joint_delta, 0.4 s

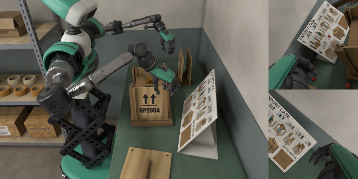R joints 108 81 -81 114 -100 78 -146, 486 -333 378, 0 0 -100, 100 0 0, 41, tips 15 19 124, 24 74 125, 6 74 126, -10 41 66, -21 40 59. L joints 60 63 -41 104 87 -69 -15, 528 237 289, 6 -4 -100, -69 72 -7, 28, tips 15 -25 125, 23 -68 125, 6 -69 125, -10 -40 66, -22 -40 59. Torso joints 267. Base. Camera 442 -1067 899, -9 82 -57, 100 7 -6

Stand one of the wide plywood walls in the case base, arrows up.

R500500500500500500500501t500500500i500500500m500500500r500500499l500500500 L520479480417336523701499t500500500i500500500m500500500r500500499l501501501 B500500500
